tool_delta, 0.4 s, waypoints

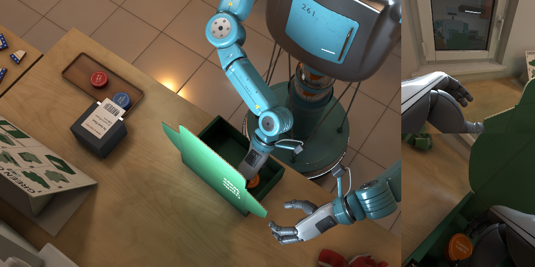R 110 1344 477, 3 100 2, -68 4 -73, 54, tips 15 11 124, 21 80 125, 4 80 126. L 163 1141 311, -58 71 41, 57 0 82, 44, tips 15 -18 124, 21 -77 126, 4 -76 125. Base. Camera 1382, -2 91 42, 100 2 0

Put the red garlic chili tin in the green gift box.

R479490430500500500526t500489500i500514500m500514500 L499501500500500500501t500500500i500500500m500500500 B500500500
